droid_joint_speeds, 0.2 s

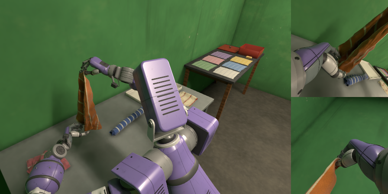R joints 124 28 -55 108 29 -58 56, 595 37 1321, 76 42 -50, 44 24 87, 0, tips 15 39 125, 21 50 126, 4 49 125, -12 47 122. L joints 101 67 -78 109 123 -16 33, 553 111 1013, -2 -94 -34, -100 2 0, 53, tips 15 -13 125, 21 -81 126, 4 -81 125, -12 -82 121. Torso joints 371. Base. Camera -134 419 1702, 53 -64 -56, -75 -67 5

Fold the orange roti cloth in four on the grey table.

[0.00, 0.00, 0.00, 0.00, 0.00, 0.00, 0.00, 1.00, 0.000, 0.000, 0.000, 0.000, 0.000, 0.000, 0.000, 0.000, 0.000, 0.000, 0.000, 0.000, 0.13, -0.08, -0.19, 0.04, -0.23, 0.14, 0.25, 0.44, 0.000, 0.000, 0.000, 0.000, 0.000, 0.000, 0.000, 0.000, 0.000, 0.000, 0.000, 0.000, 0.000, 0.000, 0.000, 0.00]
